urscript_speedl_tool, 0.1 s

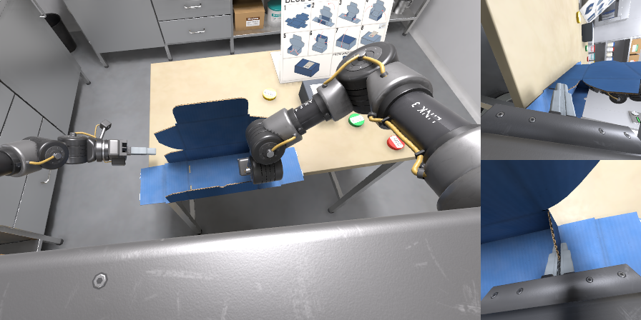R 42 700 347, -9 86 50, 99 0 17, 3. L -284 665 369, 89 41 19, 45 -85 -28, 0. Base. Head -6 63. Camera 1579, 0 89 45, 100 0 0

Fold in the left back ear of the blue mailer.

speedl(in_tool([0.000, 0.000, 0.000, 0.00, 0.00, 0.00]), a=5) # right
rq_move(255) # right
speedl(in_tool([0.014, 0.009, 0.048, 0.20, -0.12, -1.05]), a=5) # left
rq_move(255) # left
set_base([0.000, 0.000, 0.00])
set_head([0.00, 0.00])
